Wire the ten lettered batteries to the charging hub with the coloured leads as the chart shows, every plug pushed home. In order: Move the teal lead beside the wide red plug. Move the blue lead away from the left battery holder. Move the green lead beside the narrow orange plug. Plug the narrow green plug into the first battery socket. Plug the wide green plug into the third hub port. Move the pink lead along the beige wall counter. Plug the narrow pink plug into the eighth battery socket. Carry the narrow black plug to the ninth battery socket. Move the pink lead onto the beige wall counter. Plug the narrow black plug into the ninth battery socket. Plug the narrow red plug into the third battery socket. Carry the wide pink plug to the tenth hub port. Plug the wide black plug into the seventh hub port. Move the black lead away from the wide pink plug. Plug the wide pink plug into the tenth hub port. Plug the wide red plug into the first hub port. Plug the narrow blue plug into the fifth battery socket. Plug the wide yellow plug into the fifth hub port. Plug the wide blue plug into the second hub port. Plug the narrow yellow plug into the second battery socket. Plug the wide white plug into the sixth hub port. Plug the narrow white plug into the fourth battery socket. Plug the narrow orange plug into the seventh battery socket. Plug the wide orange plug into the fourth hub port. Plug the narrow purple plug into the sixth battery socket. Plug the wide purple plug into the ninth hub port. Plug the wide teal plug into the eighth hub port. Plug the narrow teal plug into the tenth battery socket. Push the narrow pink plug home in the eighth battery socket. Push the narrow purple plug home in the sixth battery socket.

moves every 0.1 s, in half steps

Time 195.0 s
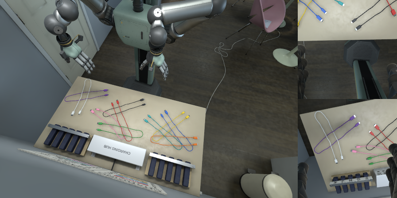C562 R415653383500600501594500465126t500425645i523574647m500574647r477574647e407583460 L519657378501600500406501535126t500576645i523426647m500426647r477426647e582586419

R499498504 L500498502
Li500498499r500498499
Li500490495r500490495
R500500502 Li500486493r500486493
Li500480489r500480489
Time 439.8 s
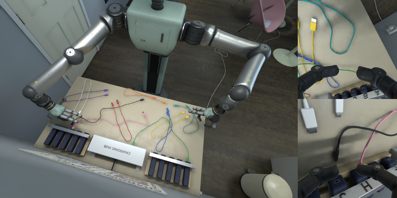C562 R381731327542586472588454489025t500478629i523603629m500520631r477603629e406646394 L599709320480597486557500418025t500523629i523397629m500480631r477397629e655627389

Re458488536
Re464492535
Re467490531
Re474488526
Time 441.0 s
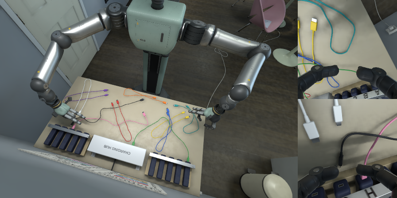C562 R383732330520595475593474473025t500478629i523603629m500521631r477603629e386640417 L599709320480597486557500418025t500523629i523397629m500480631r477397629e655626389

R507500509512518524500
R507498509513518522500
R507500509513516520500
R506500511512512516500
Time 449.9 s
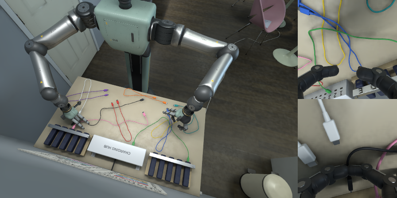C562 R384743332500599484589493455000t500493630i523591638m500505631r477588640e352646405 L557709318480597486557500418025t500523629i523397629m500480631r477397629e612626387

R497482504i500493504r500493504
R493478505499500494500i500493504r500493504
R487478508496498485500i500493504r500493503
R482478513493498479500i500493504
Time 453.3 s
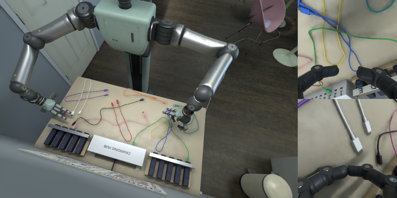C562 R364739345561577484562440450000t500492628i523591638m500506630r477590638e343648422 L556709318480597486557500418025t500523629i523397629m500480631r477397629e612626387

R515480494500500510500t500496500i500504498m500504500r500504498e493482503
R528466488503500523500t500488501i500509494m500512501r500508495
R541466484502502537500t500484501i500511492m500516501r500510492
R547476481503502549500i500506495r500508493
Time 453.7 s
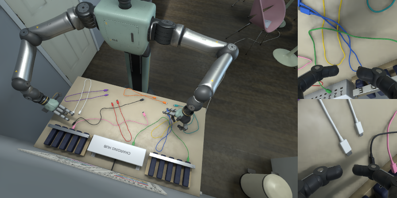C562 R370734342544589485573455448019t500481629i523599632m500518631r477599632e341643424 L556709318480597486557500418025t500523629i523397629m500480631r477397629e612626387

R552484476502502555500t500492500i500504496
R550492475500502553500m500502500r500503498
R550496477501502549500t500499500i500502498r500502498
R548498479500502542500r500504496
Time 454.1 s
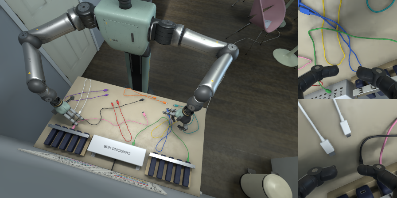C562 R380733336507599486583486447028t500476629i523602629m500522631r477600632e345640413 L557709317480597486557500418025t500523629i523397629m500480631r477397629e612626387

R544498478500500528500t500501500
R537500483500500514500m500499500
R519500493499500506500
R504500501500500502500t500501500m500499500
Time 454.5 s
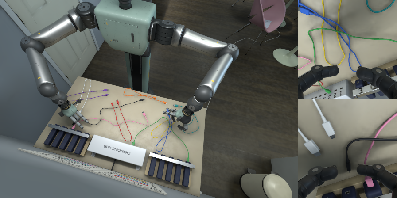C562 R387733333497599485584495447027t500477629i523603629m500521631r477602629e352640404 L557709317480597486557500418025t500523629i523397629m500480631r477397629e612626387

hold
hold
R500498502
hold
R500506502t500503500m500496500
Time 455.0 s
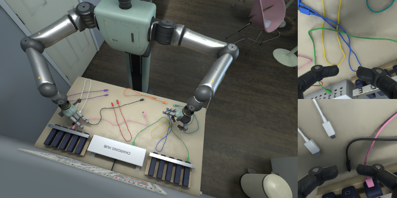C562 R387733333497599486584495447026t500477629i523603629m500521631r477602629e352640403 L557709318480597486557500418025t500523629i523397629m500480631r477397629e612626387

R502520502498504498500t500504500m500495500e505504495
R504532501t500504500m500495500e507512495
R502536498498504498500t500504500m500496500
R502536500t500503500
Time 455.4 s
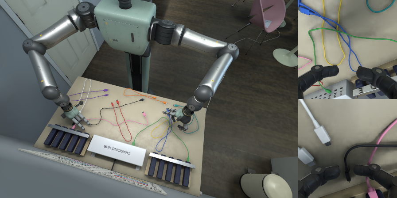C562 R387740332498599485583493444017t500481629i523603629m500515631r477602629e353643403 L557709318480597486557500418025t500523629i523397629m500480631r477397629e612626387

R500532502t500499499m500498499
R499526504t500501499i500497503m500495498r500498502
R499514504t500501500i500500501m500499500r500501500
R500506502t500501500m500499500r500500501
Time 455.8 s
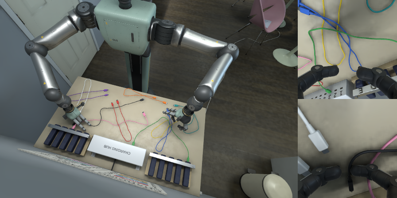C562 R387744333498599485582493444013t500482628i523602630m500513630r477602629e354646403 L557709318480597486557500418025t500523629i523397629m500480631r477397629e612626387

R500506502t500503500i500499501m500497499r500498502
Rt500502501i500501499m500502501r500499500
Rr500501499
Rt500500502m500504502
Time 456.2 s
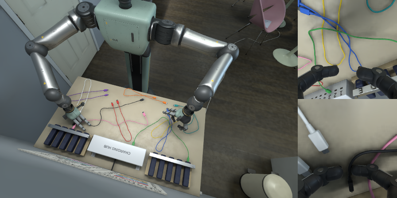C562 R387744333498599485582493444011t500485627i523602630m500514630r477600632e354646403 L557709318480597486557500418025t500523629i523397629m500480631r477397629e612626387

Rm500503501
Ri500501499m500501501r500502498
Rt500502501m500496500
Rt500504501m500495500
R500506502m500495500
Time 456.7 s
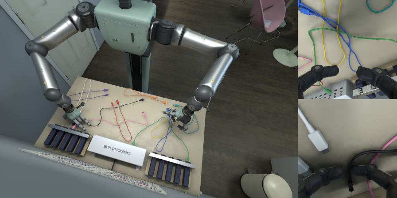C562 R387744332498599485583493444007t500487628i523601630m500511630r477600632e354646403 L557709318480597486557500418025t500523629i523397629m500480631r477397629e612626387

Rt500503501m500495500
Rt500502501m500495500
R499506504t500502501
Rt500503501m500495500
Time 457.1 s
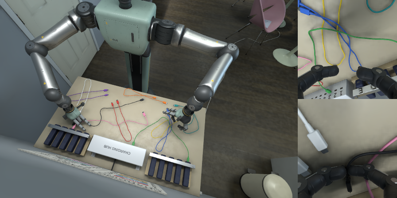C562 R388744332498599485583493444001t500489628i523601630m500508630r477600632e354646403 L557709318480597486557500418025t500523629i523397629m500480631r477397629e612626387

Rm500495500
Rt500503501
Rt500499501m500499500
Rt500501500i500501499m500496498
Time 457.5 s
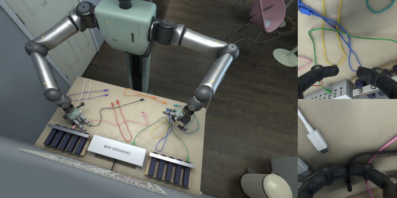C562 R388744332498599485583493444000t500490628i523601631m500507631r477600632e354646403 L557709318480597486557500418025t500523629i523397629m500480631r477397629e612626387

Rt500503498i500498502m500493496r500499500
R499504506t500504498i500494505m500491495r500496503
R499498506i500492506r500494505
R499490504i500492506r500495504
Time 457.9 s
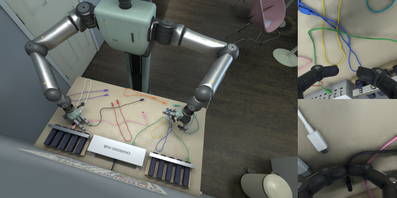C562 R388744332498599485582493444000t500491628i523598633m500506630r477593637e354646403 L557709317480597486557500418025t500523629i523397629m500480631r477397629e612626387

R497484504r500497502
R497486504i500493505m500494496r500497502
Rt500502499i500493504m500496498r500499501
R498496502t500501500i500494504
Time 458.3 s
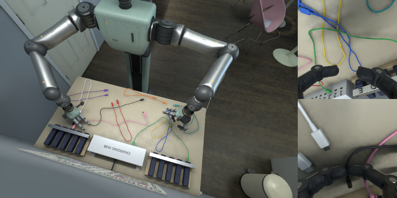C562 R388742333498599485583493444000t500491628i523589639m500506630r477591639e353645403 L557709318480597486557500418025t500523629i523397629m500480631r477397629e612626387

Rm500497498r500502498
Rr500503498
Ri500499500m500496498
Ri500500499
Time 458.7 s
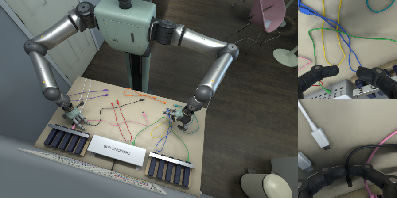C562 R388742333498599485583493444000t500490628i523587640m500506631r477592638e353645403 L557709318480597486557500418025t500523629i523397629m500480631r477397629e612626387

R498498502
Rt500502499r500502499
hold
hold
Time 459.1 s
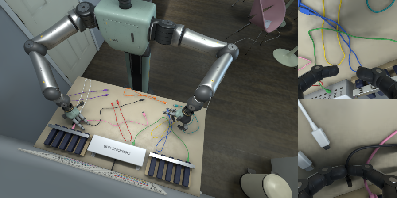C562 R387742333498599485583493444000t500490628i523588639m500506631r477593637e353645403 L557709318480597486557500418025t500523629i523397629m500480631r477397629e612626387

hold
R485486508492498489500
R472470514485496477500
R465464517482496473500
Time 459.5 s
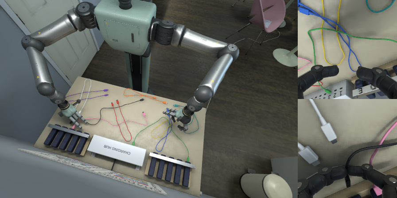C562 R384738334508597478582481446000t500490628i523588639m500506631r477592638e348644411 L557709317480597486557500418025t500523629i523397629m500480631r477397629e612626387

R467466517482496471500t500503499i500499501m500495497r500501499
R464474521483496469500i500497502m500494496r500499500
R460484522483496467500t500504498i500496503m500493496r500499501
R456490524483496467500i500494503r500499500
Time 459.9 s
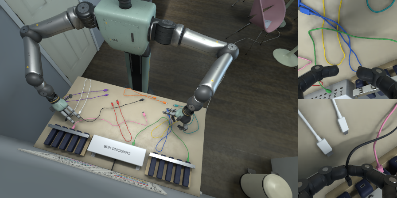C562 R376733338530589466576456453000t500491628i523585641m500506631r477589640e339643429 L557709318480597486557500418025t500523629i523397629m500480631r477397629e612626387

R454490525481494467500t500505498i500494503m500492495
R458496524483496467500t500504498i500494503m500493496r500501500
R462506522485498469500m500492495
R464510521484496471500m500493496
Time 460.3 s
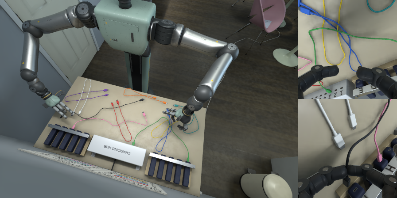C562 R368733342551575457565434462000t500491628i523579644m500506631r477588641e336644442 L556709318480597486557500418025t500523629i523397629m500480631r477397629e612626387

R466510521488496474500t500502499m500495497r500501499
R477514515498500488500i500504498m500496498
R491518509508502503500i500506497
R497518506512500512500i500507496e503494478
